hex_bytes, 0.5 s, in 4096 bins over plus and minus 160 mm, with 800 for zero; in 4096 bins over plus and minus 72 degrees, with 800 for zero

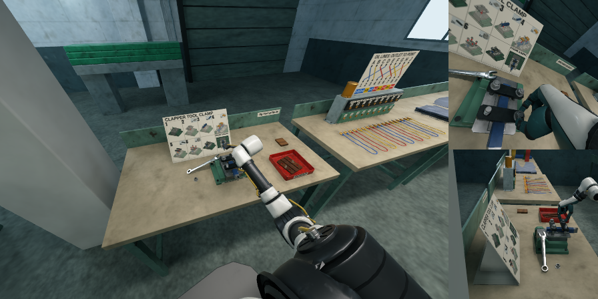R 85 576 580, -8 100 0, 3 0 100, 6, tips 14 32 124, 16 61 126, 6 45 63, -10 42 56, -22 42 51. Base. Camera 1568, 0 65 76, 100 0 0

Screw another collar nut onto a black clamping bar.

7FA7E88076DF8C2EB0FFF800800800800800800800800800800800800800800800800800800
